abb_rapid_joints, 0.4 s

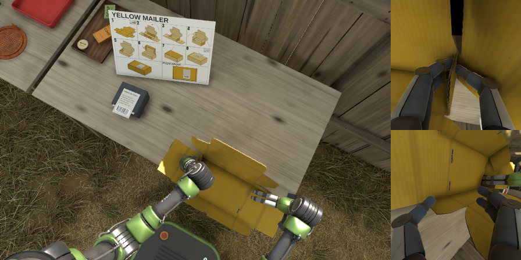R joints 7 8 91 5 -95 -107, 513 -167 935, -5 69 -72, -20 70 69, 79, tips 0 -49 145, 12 48 147, -12 47 147. L joints -21 3 89 -36 -92 -68, 510 118 872, 23 -13 -96, 6 99 -12, 0, tips 0 5 142, 12 -9 147, -12 -7 146. Torso joints 749. Base. Camera 325 33 2179, 23 12 -96, 48 -88 0
T_ROB_R: MoveAbsJ [6.9,8.0,91.4,5.4,-94.6,-106.7], vmax, fine, tool0;
T_ROB_R: g_MoveTo 79.5;
T_ROB_R: Set_thumb [0.0,-48.8,145.3];
T_ROB_R: Set_index [11.5,48.2,146.8];
T_ROB_R: Set_middle [-11.5,47.4,146.8];
T_ROB_L: MoveAbsJ [-21.1,3.1,89.3,-35.5,-91.5,-68.0], vmax, fine, tool0;
T_ROB_L: g_MoveTo 0.0;
T_ROB_L: Set_thumb [0.0,5.1,142.4];
T_ROB_L: Set_index [11.5,-8.5,146.6];
T_ROB_L: Set_middle [-11.5,-7.4,146.2];
Set_torso [748.7];
Set_base [0.0,0.0,0.0];

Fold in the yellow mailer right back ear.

T_ROB_R: MoveAbsJ [15.9,13.4,76.7,30.4,-82.2,-138.9], vmax, fine, tool0;
T_ROB_R: g_MoveTo 79.6;
T_ROB_R: Set_thumb [0.0,-49.0,145.7];
T_ROB_R: Set_middle [-11.5,47.7,146.8];
T_ROB_L: MoveAbsJ [-21.0,3.9,87.0,-35.4,-90.8,-67.6], vmax, fine, tool0;
T_ROB_L: Set_thumb [0.0,-15.2,131.0];
T_ROB_L: Set_index [11.5,10.9,136.6];
T_ROB_L: Set_middle [-11.5,14.1,136.1];
